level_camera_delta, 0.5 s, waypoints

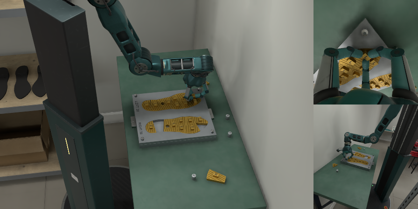R 163 1304 1377, 0 100 -4, 44 -3 -90, 16, tips 0 -17 135, 13 8 137, -15 8 136. Base. Camera 1339, 0 70 71, 100 0 0

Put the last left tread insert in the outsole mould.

R500503500500500500485t500513492i479490482m522490481 B500500500
